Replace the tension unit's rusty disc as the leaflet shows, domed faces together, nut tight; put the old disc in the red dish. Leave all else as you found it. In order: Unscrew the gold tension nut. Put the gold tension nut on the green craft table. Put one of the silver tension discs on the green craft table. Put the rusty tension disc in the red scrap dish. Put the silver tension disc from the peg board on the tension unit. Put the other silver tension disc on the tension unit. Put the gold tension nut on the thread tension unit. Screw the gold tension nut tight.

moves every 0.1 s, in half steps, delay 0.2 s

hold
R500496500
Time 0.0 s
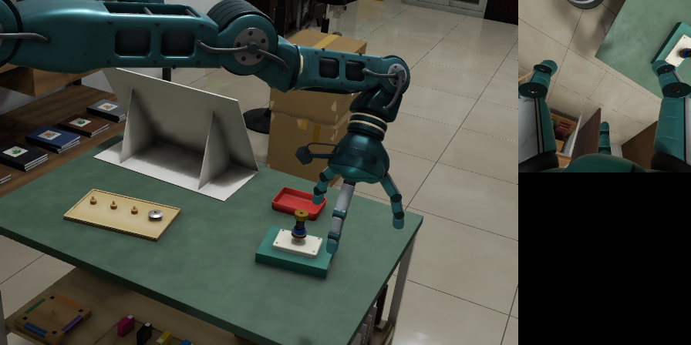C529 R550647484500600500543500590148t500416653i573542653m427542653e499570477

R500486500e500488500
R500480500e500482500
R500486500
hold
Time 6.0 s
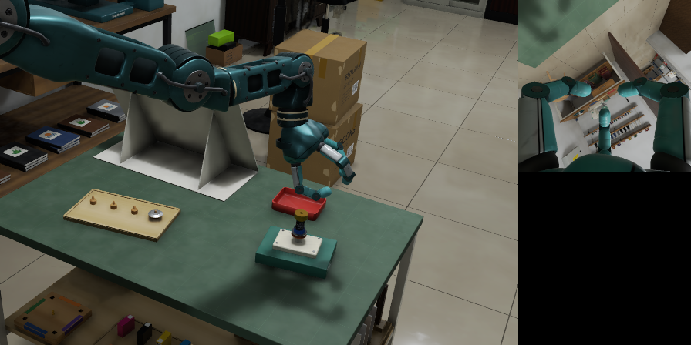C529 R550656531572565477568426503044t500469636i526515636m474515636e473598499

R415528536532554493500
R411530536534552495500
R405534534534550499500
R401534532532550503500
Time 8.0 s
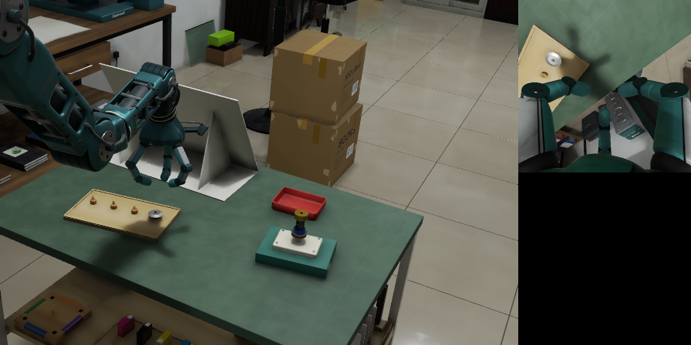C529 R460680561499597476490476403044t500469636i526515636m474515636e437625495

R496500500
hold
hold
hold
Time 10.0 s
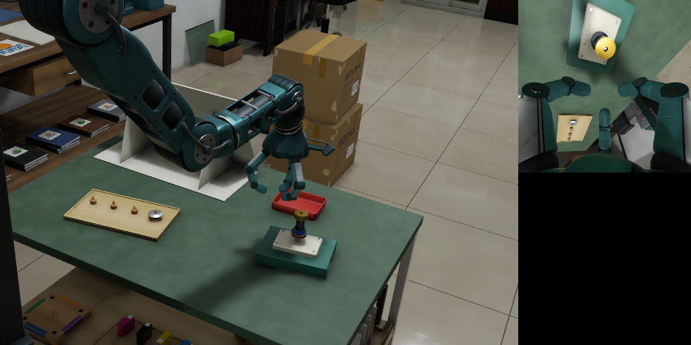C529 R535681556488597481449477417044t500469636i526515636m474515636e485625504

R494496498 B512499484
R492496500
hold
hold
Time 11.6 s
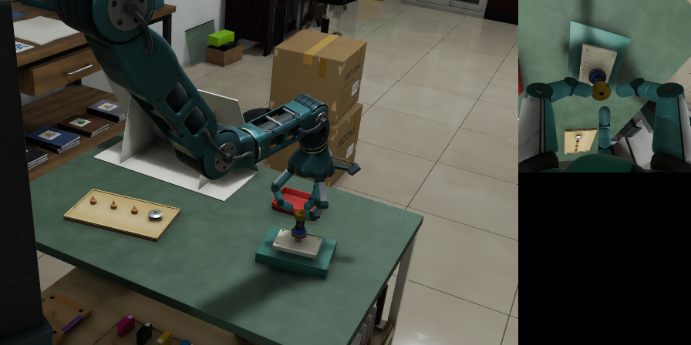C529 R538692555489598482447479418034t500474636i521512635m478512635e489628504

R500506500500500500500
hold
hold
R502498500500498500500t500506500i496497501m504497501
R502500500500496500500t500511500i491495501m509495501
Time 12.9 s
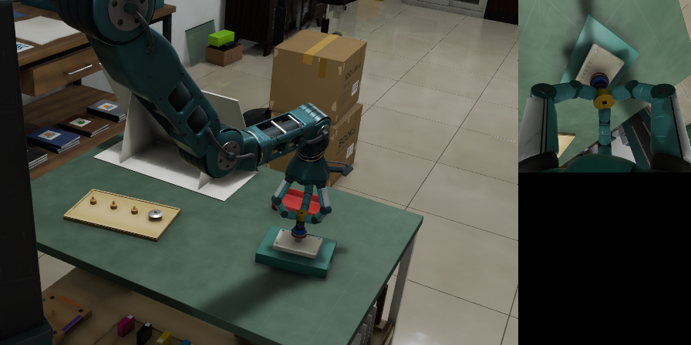C529 R539694555501598478505478402023t500479635i517510635m484509634e491626504

R500496500500382502500t500513492i482489486m517490488
R500496500500382502500m516490487
R500496500500382502500
R498496500500382500500
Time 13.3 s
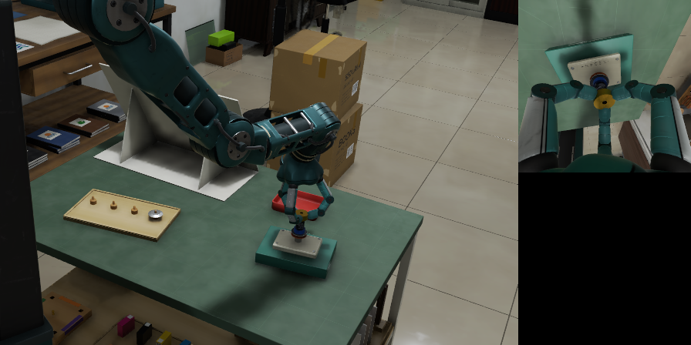C529 R539694556517598488579479442023t500479635i517510635m484509635e495622507

R498496500500382500500
R498496500500380500500
R498496500498380500500
R498496500498382500500
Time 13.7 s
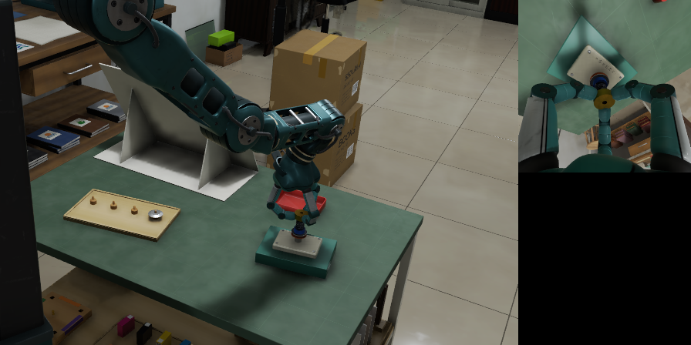C529 R539694556521598503597479514023t500479635i517510635m484509635e499617512

R498496500500382500500
R498496500500382500500
R498496500500382500500
R498496500500382500500
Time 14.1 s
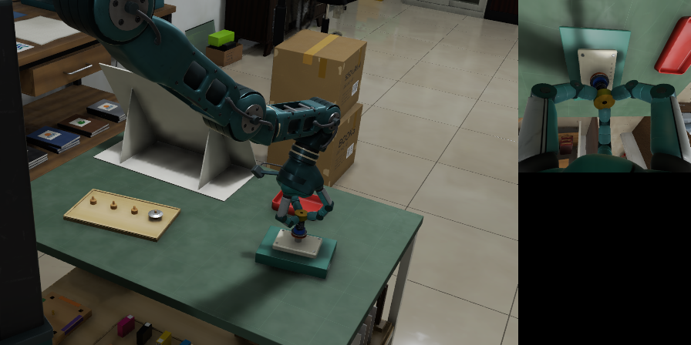C529 R539694557508598519542479588023t500479635i517510635m483510635e498614515

R498496500500382498500
R498496500500382498500
R498496500500382498500
R498496500502380498500
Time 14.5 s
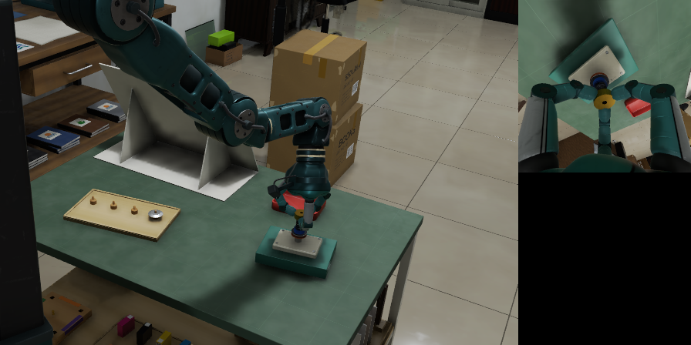C529 R538693557490598518459479589023t500479635i517510635m483510635e494618514

R498496500502380500500
R498496500502380500500
R498496500502382498500i483489485m517489486
R498496498504382498500
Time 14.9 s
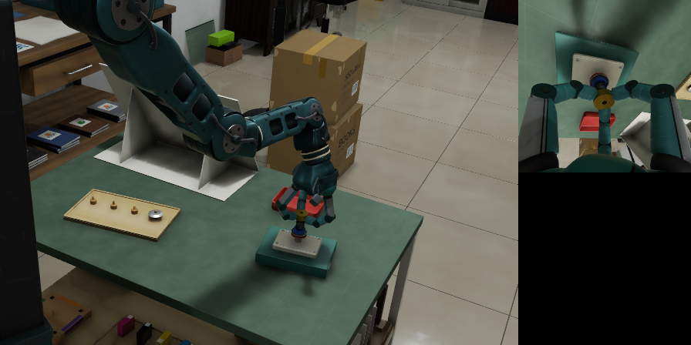C529 R538693556479598504405479524023t500479635i517510635m483510635e490624510

R498496498502382500500
R498496500502388500500
R498496500504430500500
R498496500504474500500
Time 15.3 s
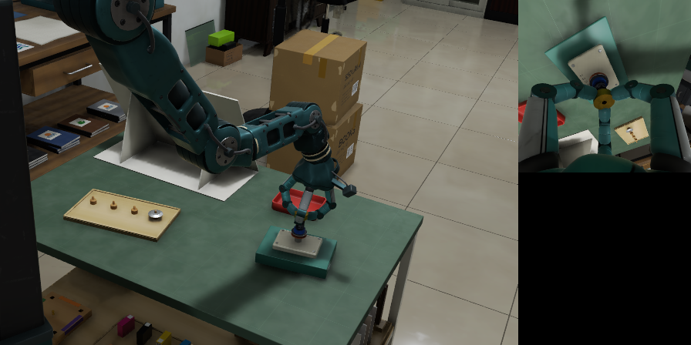C529 R538693556482598487418478447023t500479635i517510635m484510635e488627506

hold
Ri483489484m516489486
Rt500510494i486491489m513492490
R498496500502506500500t500503498i495497497m505497497
R498496500502510500500t500499500i500500501m500500501
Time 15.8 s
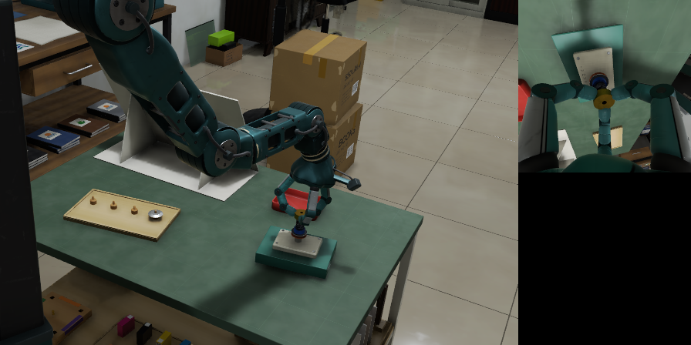C529 R538693556483598487421479443023t500479635i517510635m484510635e488627505

R498496500502516500500t500499500i501500500m499500500
R498498500502528500500t500499500i501501500m499501500
R498500502502564500500t500499499i502501499m498501499
R498500502500598500500t500498499i503501499m498501499
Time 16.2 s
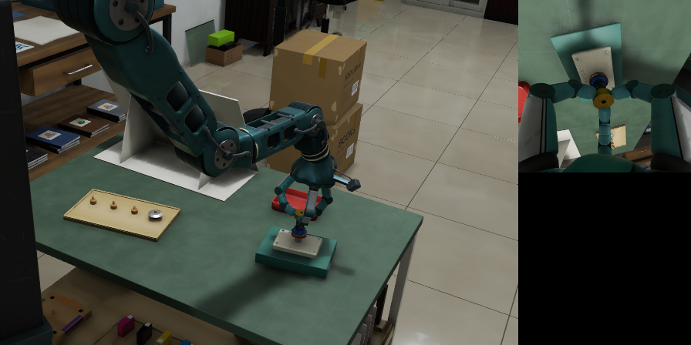C529 R538693556482598489416479451027t500476636i518510636m482510636e488627505

R500500502500616500500t500498499m498501499
R500500502500618498500
R500498504500620498500i501501500m499501500
R500498504500620500500t500501501i501501501m498501501
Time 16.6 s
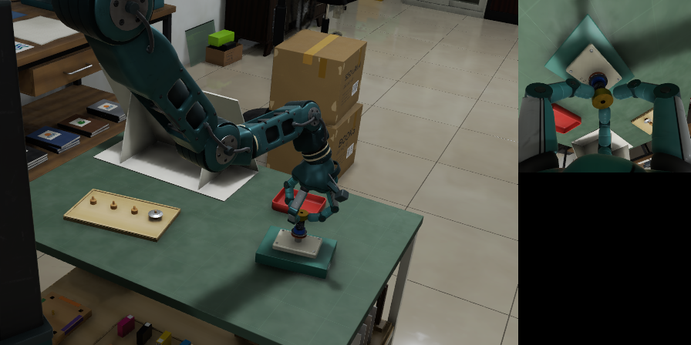C529 R537693556480598506407479529032t500474635i520512635m480512635e489625508

R502498504500620500500
R502500502500618500500i501501501
R502500500500618500500t500500501
R504500500500618500500
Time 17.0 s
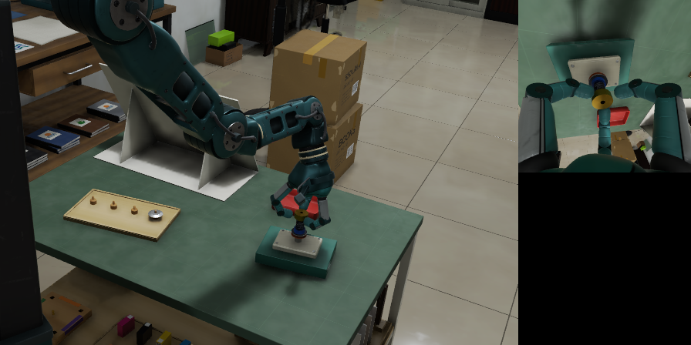C529 R538693557493598520464479591034t500475636i521512636m478513636e493620513

R504500500500618500500
R502500500500618502500
R502498498500618502500m499500501
R502498498500620500500
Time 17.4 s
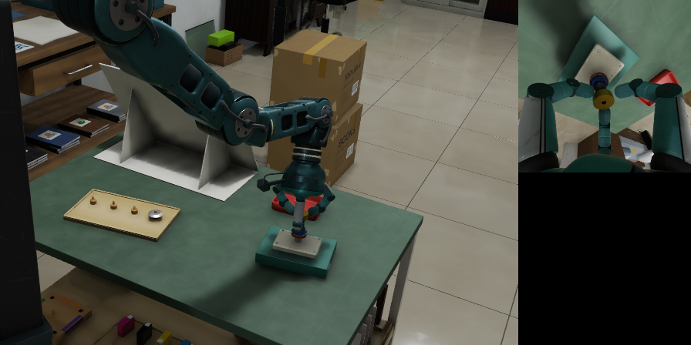C529 R538693557511598519548479585034t500474636i522513636m478513636e498615515

R502500498500620500500
R502500498500620500500
R502500498502620500500
R500500496502618500500
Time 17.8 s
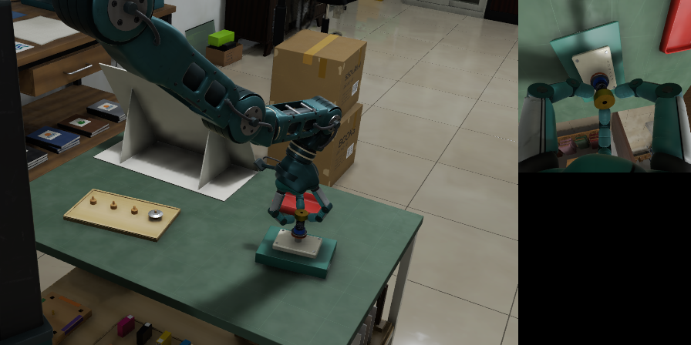C529 R539693557521598503596479517035t500474636i522513636m478513637e499616513

R500500496500618500500
R500500498500618500500
R498500498502618500500
R498500498502618500500
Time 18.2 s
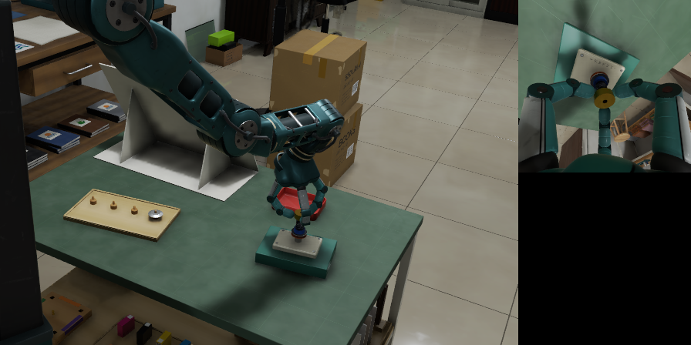C529 R539693556516598485573478436035t500474636i522513636m478513637e496621508

R498500498500620498500
R498500500500618498500
R496500500500618498500
R498500500502610500500
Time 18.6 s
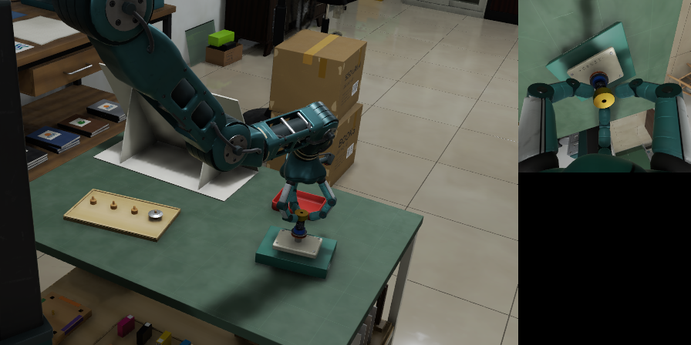C529 R538693555499598479496478402035t500474636i522513636m478513637e491626505

R498500502502570500500
R498502502500526498500
hold
R500500500
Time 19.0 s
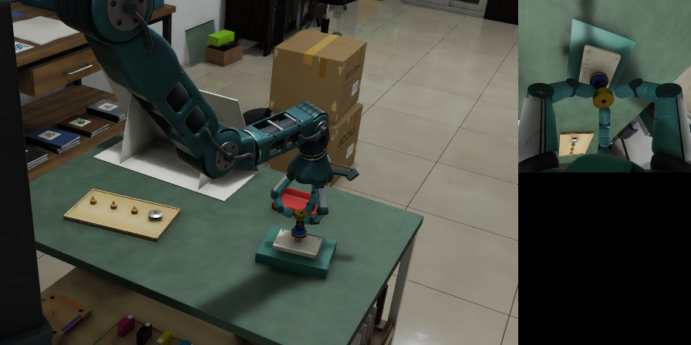C529 R538693556489598483447479418035t500474636i522513636m478513637e489627504

Rt500503500i498499500m503499500
R500498500500496500500t500505500i496498500m504497500
R500500500500492502500
R500500498500484502500t500499500i496498500m505497500
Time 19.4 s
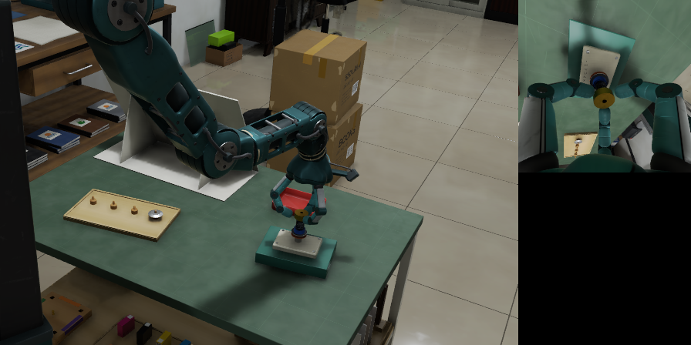C529 R538693556489598482447479418032t500476636i521512636m479512637e489627504

R498500498500472500500t500499500i498499500m502499500
R498500498500438500500t500502498i497498498m504498497
R500500498500402500500t500507496i493496495m507496494
R502500500500384500500t500508495i492495494m508495494
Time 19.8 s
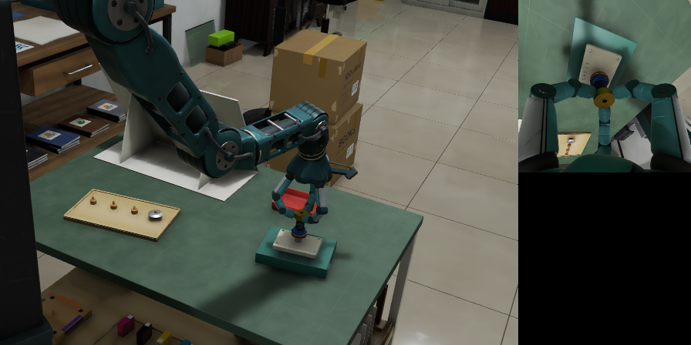C529 R538693555492598480463479409027t500476637i518510637m482510637e490627504

R502500502500380502500t500508496i491495494
R502498502500382502500
R500498502500382500500
R500498502500380500500
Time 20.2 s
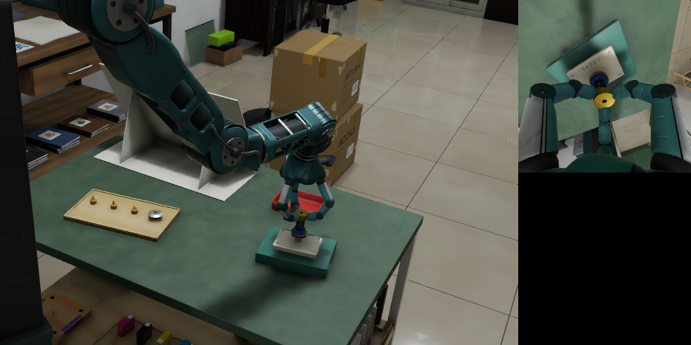C529 R539693555511598482553479418024t500478636i517510635m484509635e494623506

R500498504500380502500
R498498504498382502500
R498498502498382500500
R498498502498380500500
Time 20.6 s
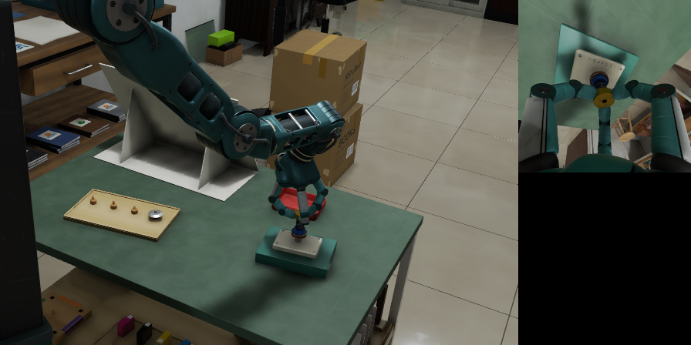C529 R539693556520598496595479478024t500478636i517510635m484509635e498618511

R496498502498380500500
R496498502500380498500
R496498502500380498500
R494498500498380498500
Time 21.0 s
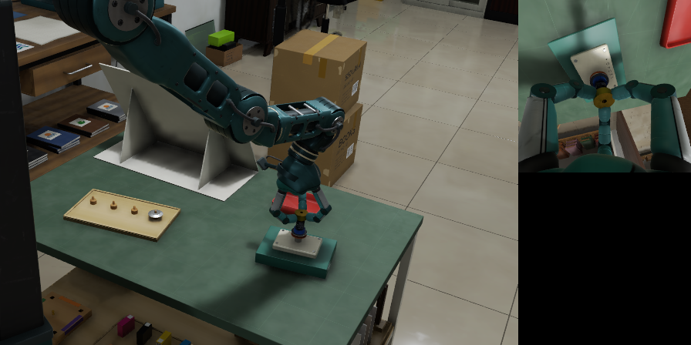C529 R539693557516598513577479560024t500478636i517510636m484509635e499614514

R494498500498380498500
R496498500498380498500
R496498498500380498500i492494494m507495496
R496498498500380498500i492494494m506495496
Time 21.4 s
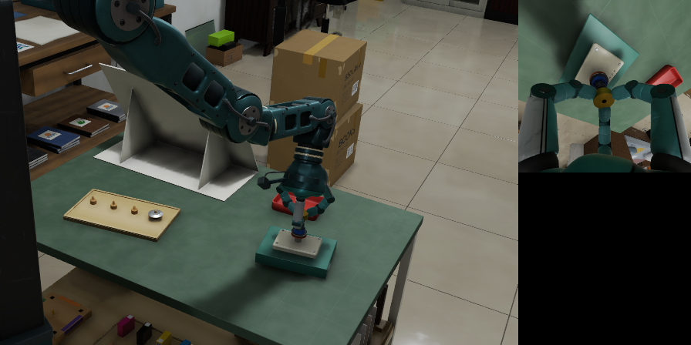C529 R539693557497598521491479597024t500478636i517510636m484509635e496617515

R496498498500380496500i492494494m506495496
R496498498500380496500i493495494m506495496
R498498496502380498500i493495494m506494496
R498498496502380498500i493494494m506494496
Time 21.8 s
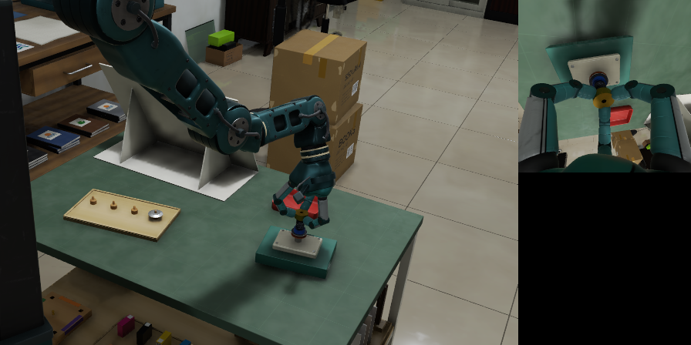C529 R538693557483598513425479563023t500478636i517510635m484509635e491622511

R498498496502380498500i493494494m506494496
R500500496502380498500i493494494m506494496
R500498498502390498500i493494494m505494496
R502498498502430498500i493494494m505494496
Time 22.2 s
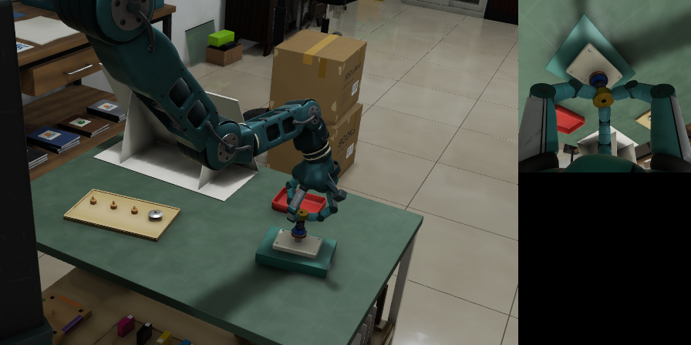C529 R537693556479598495404478481023t500477636i517510635m484509635e488626506

Ri493494494m505494496
Ri493494494m505494496
R502498500502500500500t500506496i494495495m503495497
Rt500505497i496496496m502496498
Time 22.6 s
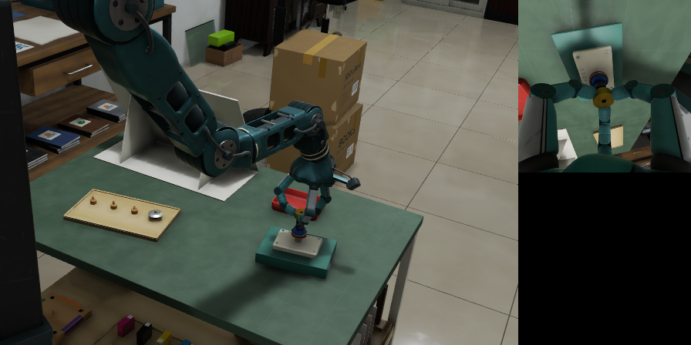C529 R537693556483598488420479444023t500478636i517510635m484509635e488627505

Ri496496496m502496498
Ri496496496m502496498
Ri495496496m502496498
R500498500500506500500t500503499i498498498m501498499
R500498500500514500500t500499500i499500500m501500500
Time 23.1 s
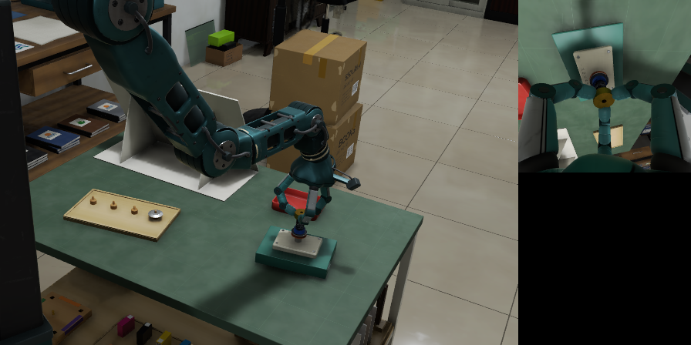C529 R537693556483598488420479444024t500478636i517510635m484509635e488627505

R500500498500540500500i501500500m499500500
R500500500500578500500t500498500i501501500m499501500
R500500500500602500500t500498500i502501500m498501500
R500500502498610500500t500498500i503502500m498501500
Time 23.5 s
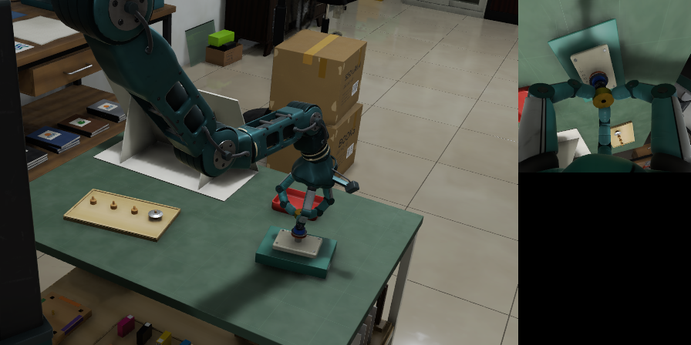C529 R537693556479598496404479481028t500475636i518511636m482511636e488627506

R500500502498612500500t500498499m498501499
R500500502500612500500i502501500
R500500502500610500500t500501500m498501500
R500498502500610500500t500501501
